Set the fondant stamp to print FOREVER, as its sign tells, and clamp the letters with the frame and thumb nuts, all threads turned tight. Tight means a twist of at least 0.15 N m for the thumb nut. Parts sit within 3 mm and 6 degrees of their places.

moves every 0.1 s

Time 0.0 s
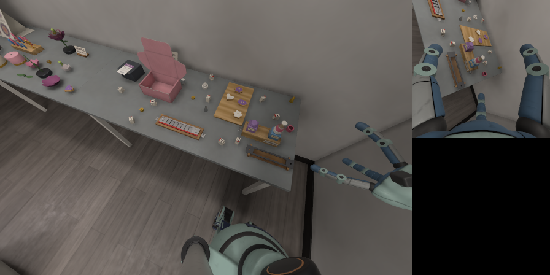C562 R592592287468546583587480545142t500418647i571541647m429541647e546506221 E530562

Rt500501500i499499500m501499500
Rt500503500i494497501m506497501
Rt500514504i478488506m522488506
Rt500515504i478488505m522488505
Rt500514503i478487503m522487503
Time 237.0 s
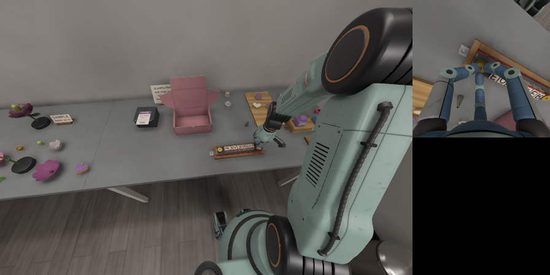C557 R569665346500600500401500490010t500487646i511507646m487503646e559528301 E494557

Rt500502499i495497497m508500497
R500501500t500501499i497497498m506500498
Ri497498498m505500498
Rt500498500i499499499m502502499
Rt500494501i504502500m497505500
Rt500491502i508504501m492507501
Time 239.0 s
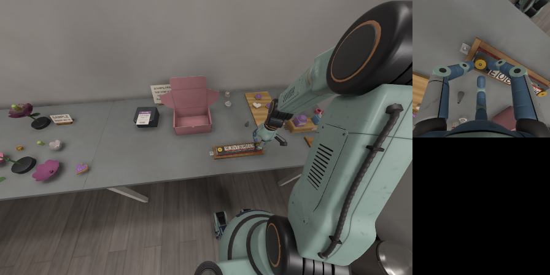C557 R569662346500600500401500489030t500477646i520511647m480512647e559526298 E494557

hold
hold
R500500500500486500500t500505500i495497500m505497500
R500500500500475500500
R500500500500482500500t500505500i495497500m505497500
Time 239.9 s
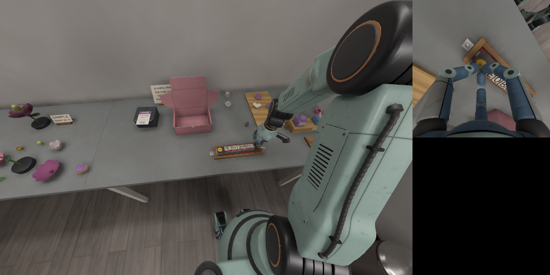C557 R569661346500600500406500465008t500486645i510506645m490506645e559526298 E494557

Rt500497501i502501501m498501501
Rt500498502i504502502m496502502
hold
hold
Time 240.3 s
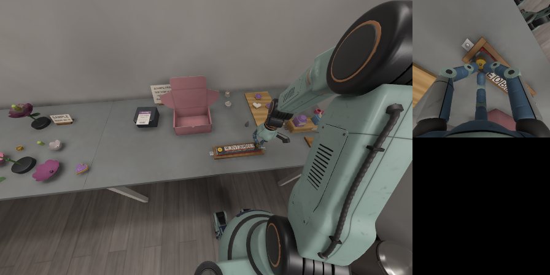C557 R569661346500600500406500465012t500485647i512507646m488507647e559526298 E494557

hold
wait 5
R500504500
R501507499
R501508499
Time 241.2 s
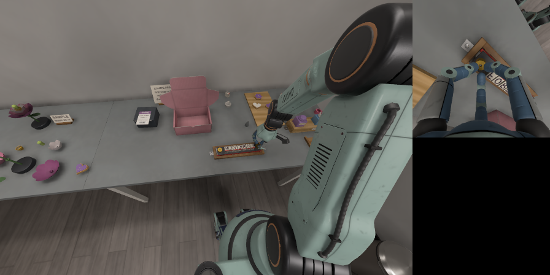C557 R569663346500600500406500465013t500485647i513507647m487507647e559527299 E494557

R500508500
R499509500
R500510500
R500513500
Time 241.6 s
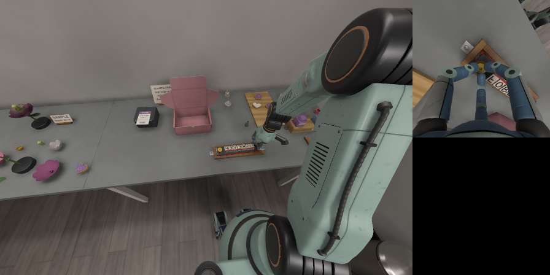C557 R569665346500600501406501465013t500486646i512507646m487508647e559529301 E494557

R499516500499502500500
R498516499499512500500
R497516498499522501500t500499501m501499500
R496516497499526501500t500504499i493497498m505495497
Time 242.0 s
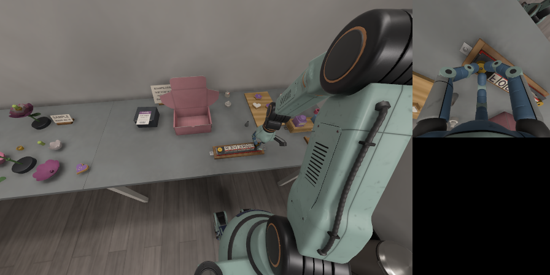C557 R569666347501600501403501477013t500486645i514506646m489508646e559529302 E494557

R495516496499528501500m505495497
R494515496499528501500i492500498
R494515496499528502500t500504499i490501497m505495497
R493516495499529502500t500506498i489501497m505495497
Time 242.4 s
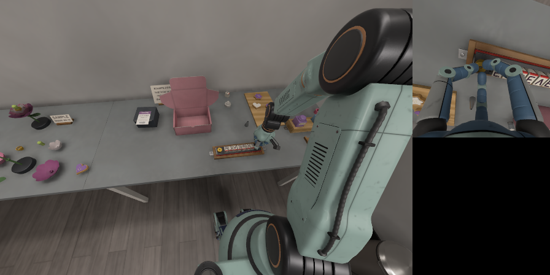C557 R568666347502600501402501522012t500486645i517502645m492506644e558529301 E494557

R492516495499528502500t500507498i487501497m505495497
R491516494498518502500t500508497i485501496m505496496
Rt500510497i484501495m506495496
Ri483501494m507494495
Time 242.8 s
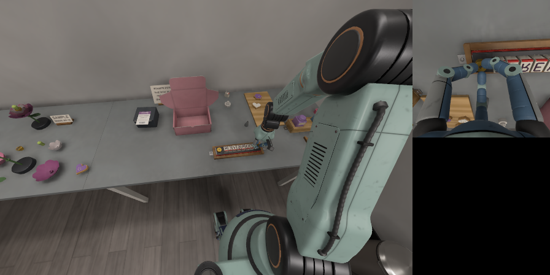C557 R568666347503600501411502545012t500485645i518499645m493505644e557529302 E494557

R492515494499502503500t500511496i482501494m508494495
Rt500512496i481500493m509493494
Rt500513495i480500492m510493493
R491515495499504503500t500514494i479499491m511492492
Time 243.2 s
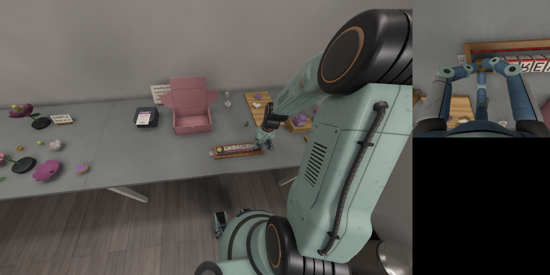C557 R568666347502600501411502545012t500485645i518499645m493505644e557529302 E494557

R491515495499511503500t500515494i478499491m512492492
R491515496499519503500t500516494i477498490m513491491
R491515497499523503500t500516493i475498489m514490490
R491515497500523503500t500517492i474499488m514489489
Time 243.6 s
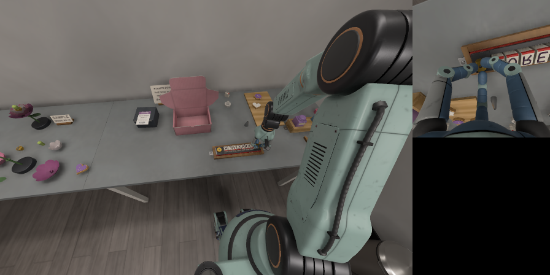C557 R568666348502600500422502563013t500485645i519496644m494507644e557529302 E494557

R491515498500523503500t500518492i473499487m515488488
R491515499500522503500
R490515499500515502500t500519491i471500486m515486487
R489515498500507502500t500520491i469500485m515484487
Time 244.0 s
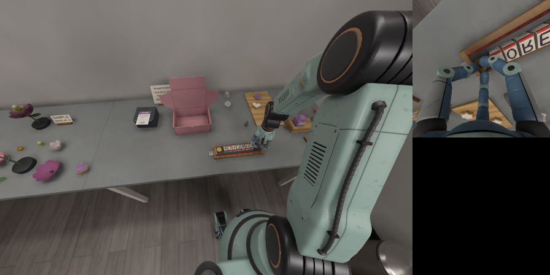C557 R568666348503600500441501581014t500485644i520493644m497509643e557530303 E494557

R489515498500504503500t500521490i468500484m515484486
Ri467499483m516483485
Rt500522489i466499482m517483484
R489514498500501503500t500523488i466498481m518482483
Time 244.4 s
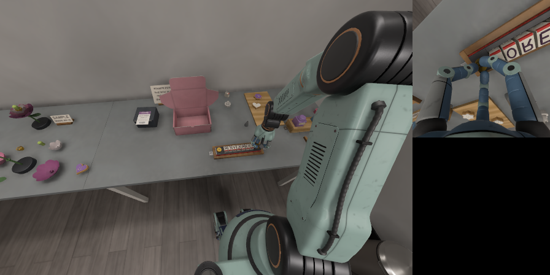C557 R568666348502600500442502581014t500485644i520493644m497509643e557530303 E494557

R491508497500491503500i465498480m518482482
R493503496500480503500t500524487i464497479m519481481
R496501496500470502500t500525486i464496478m521481479
R499500497500465502500t500523487i467496479m522483481
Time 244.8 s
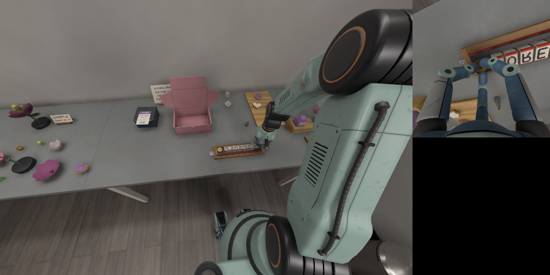C557 R569665346502600500420501561012t500486645i516497645m492508644e558529301 E494557

R501500498500467502500t500521489i471495482m522484483
R501500499500472501500t500518490i476495485m521487485
R500500500499475501500t500513494i482496490m517490489
R500501500499475500500t500511494i484496491m516491490
